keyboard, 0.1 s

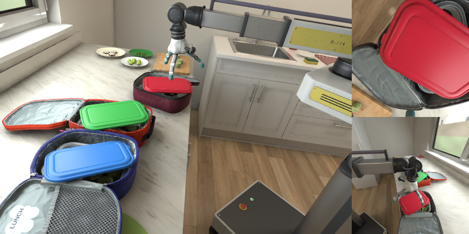R 65 396 1011, 16 99 3, -98 17 -15, 142, tips 0 -105 130, 90 52 133, -91 53 132. Camera 554, 6 54 84, 99 -12 0

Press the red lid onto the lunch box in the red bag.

> f10
